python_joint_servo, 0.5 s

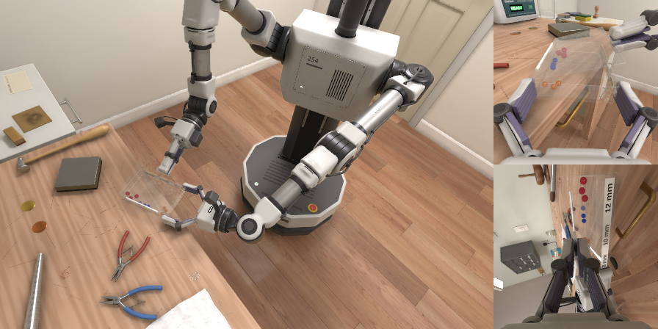R joints 137 13 125 -7 59 85, 648 -294 60, 95 2 -33, -33 5 -94, 4. L joints 83 -23 13 92 -63 70, 705 -237 15, 6 -99 -8, -100 -6 0, 95. Torso joints 452. Camera 1018 47 694, -60 -19 -78, -41 91 10
right.servo_j([2.389, 0.222, 2.188, -0.126, 1.034, 1.479])
right.gripper.move(0.004)
left.servo_j([1.451, -0.401, 0.234, 1.611, -1.095, 1.220])
left.gripper.move(0.095)
torso.move(0.452)

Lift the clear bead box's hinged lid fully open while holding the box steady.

right.servo_j([2.552, 0.176, 2.006, -0.073, 0.526, 1.442])
right.gripper.move(0.030)
left.servo_j([1.464, -0.400, 0.270, 1.642, -1.096, 1.186])
left.gripper.move(0.056)
